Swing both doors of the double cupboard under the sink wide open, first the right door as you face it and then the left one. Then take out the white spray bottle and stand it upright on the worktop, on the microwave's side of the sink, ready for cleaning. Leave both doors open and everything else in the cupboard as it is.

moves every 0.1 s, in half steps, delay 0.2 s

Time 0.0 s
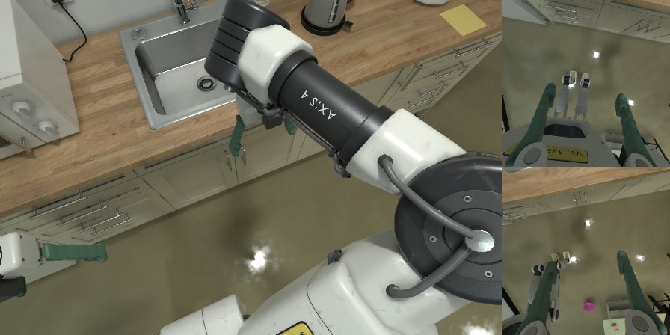C568 R506645328500600500592500539124e544559265 L416633258500600500592500539124e350555226

hold
R500504500 L500504500
R500516500e499516503 L500516500e498518505
R500532500e500532504 L501532502e496536511
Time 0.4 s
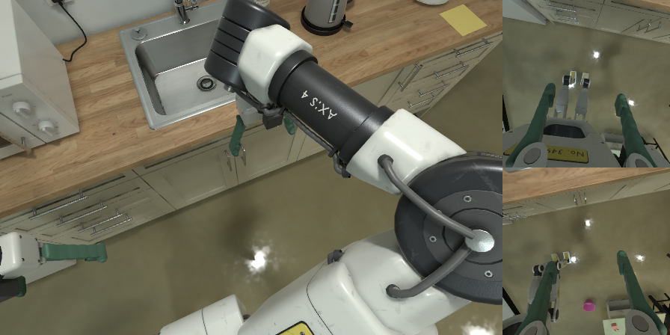C568 R506645328500600500592500539124e544559265 L416634258500600500592500539124e350555226

R500546500e504544507 L499546503499500498500e493550517
R499552503500500500500e506548508 L499556503497500499500e488554521
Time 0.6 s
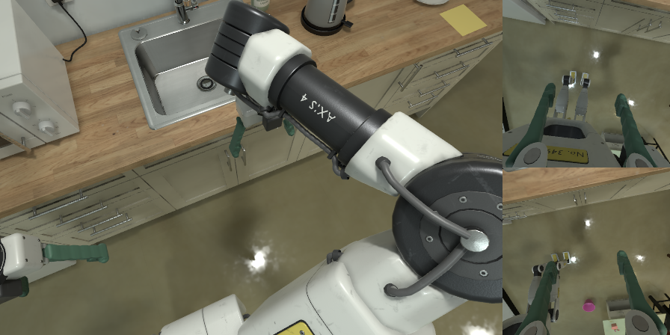C568 R506649327500600500592500539124e544563266 L416637258500600500592500539124e350559227

R499552503e504546509 L497558504496500497500e490554520
R500544500e503542505 L498550505496500497500e492548515
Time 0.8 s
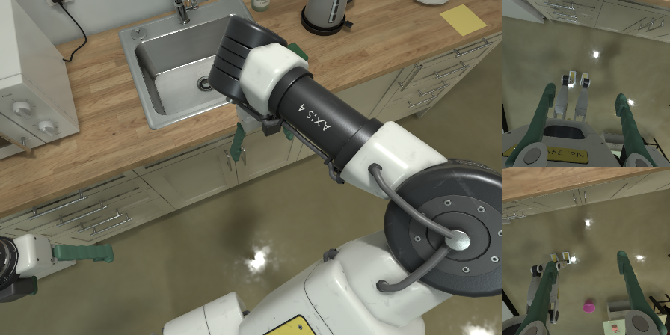C568 R506655328500600500592500539124e545568266 L416643258501600499592500539124e349565229

R499538498e504540503 L498544505497500499500e495546513
R500536500e504540503 L499544503497500499500e497544512
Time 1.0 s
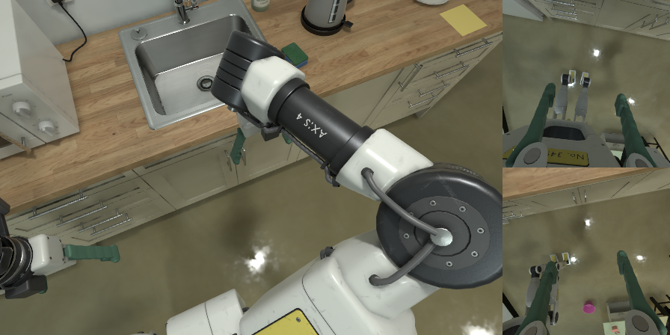C568 R506660328500600499592500539124e546573267 L416649259502600498592499539124e347570231

R500538500e502540504 L497544504497500499500e495544512
R500542500e504542503 L496546506497500499500e494548514
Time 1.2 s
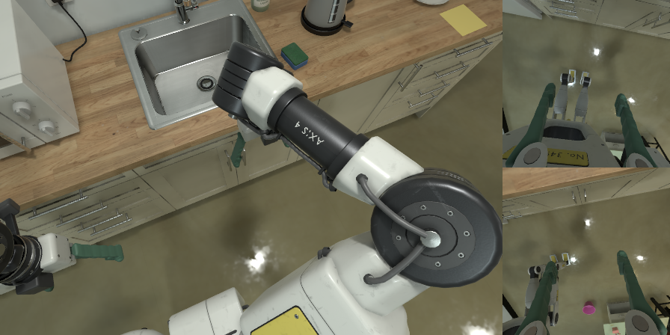C568 R506664328500600500592500539124e546577267 L416654259502600497592499539124e347575233

R500542500e504542503 L497548508496500497500e494550516
R500540500e504542503 L498548505495500498500e494548514
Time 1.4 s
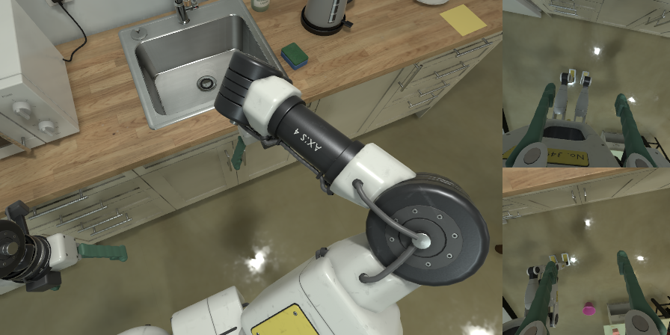C568 R506668328500600500592500539124e546582268 L415659260502600495592500539124e346580234

R500532500e502540499 L498540505e498542510
R502518499e500530496 L499524503e500530504
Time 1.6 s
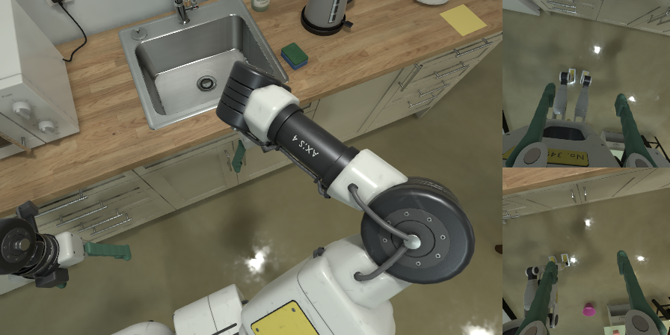C568 R506673328500600500592500539124e547586268 L415664260503600494592500539124e346586236

hold
R499498498
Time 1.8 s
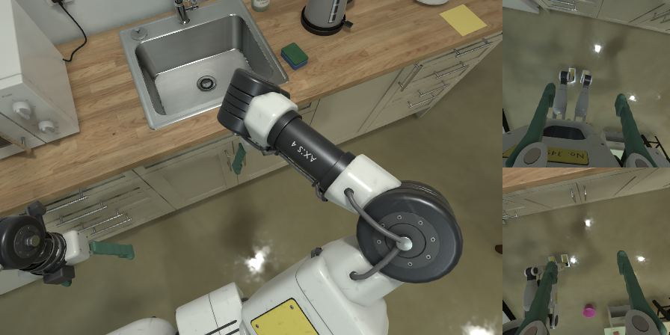C568 R506675328500600500592500539124e547590267 L415667261503600493592500539124e346589236

R499500498500500500500
hold
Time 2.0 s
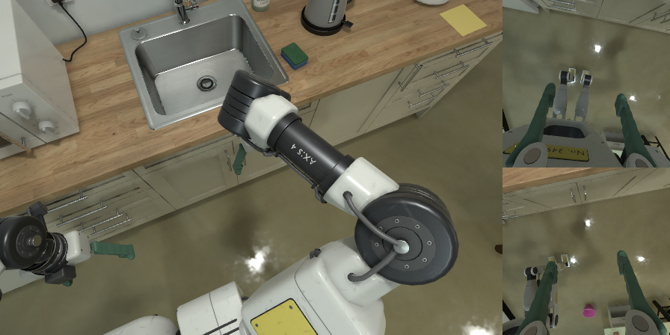C568 R506675328500600500592500539124e547590267 L415667261503600493592500539124e346589236

hold
R502524513504498505460e513510496
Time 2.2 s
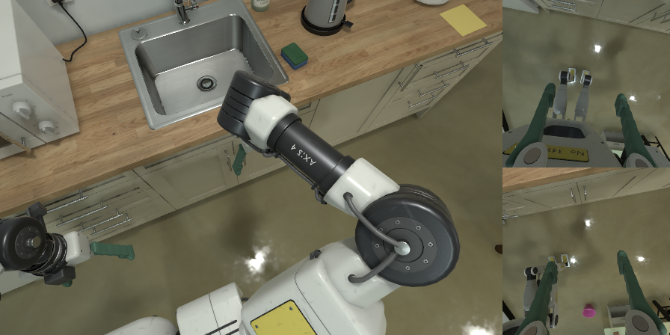C568 R506675327500600500592500539124e547590267 L415667261503600493592500539124e346589236

R502548523512494510460e532524493
R505572533516490514460e556554497
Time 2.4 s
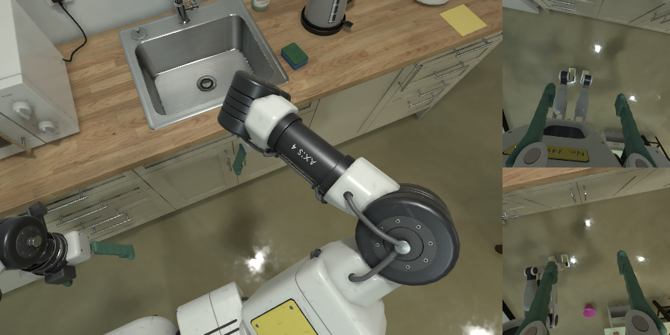C568 R506677328499600501592501540123e548591267 L415667261503600493592500539124e346589236

R504586540522490518460e576584501
R507596541523490520460e584606499
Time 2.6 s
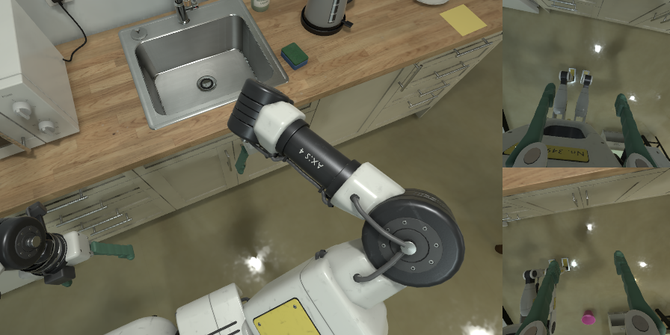C568 R506684332494600507590503543099e553596267 L415667261503600493592500539124e346589236

R507596541525490519467e580616494
R509598540525492519500e572626492
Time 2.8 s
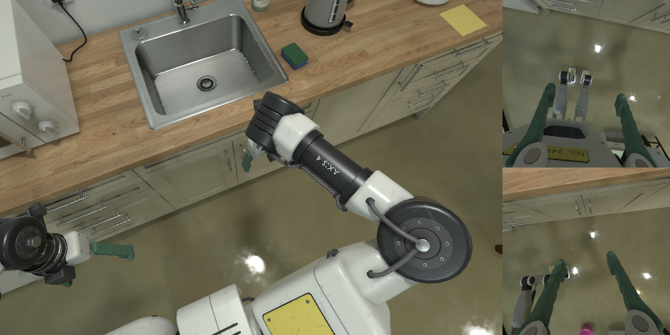C568 R507694336486598514588506547071e562606267 L415667261503600493592500539124e346589236

R506596539524492517500
R502590537522494514500
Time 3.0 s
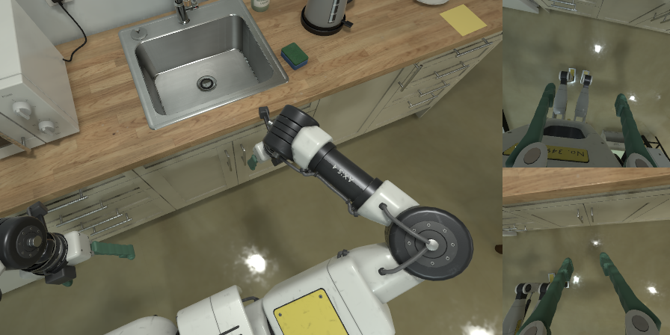C568 R508704341478595522586508550052e569619267 L415667261503600493592500539124e346589236

R497584535519496511500
R494584534518496509500
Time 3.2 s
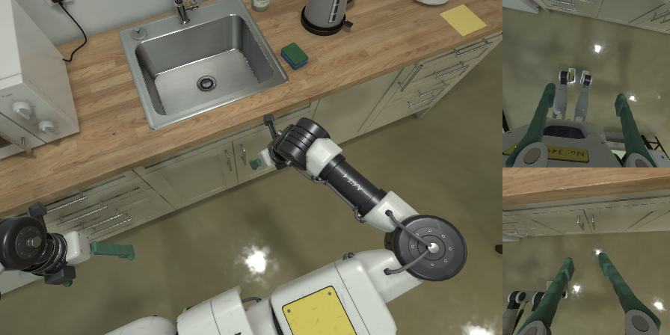C568 R508714345472592528584509553052e575633266 L415667261503600493592500539124e346589236

R493586537520496508500
R492590537520498508500
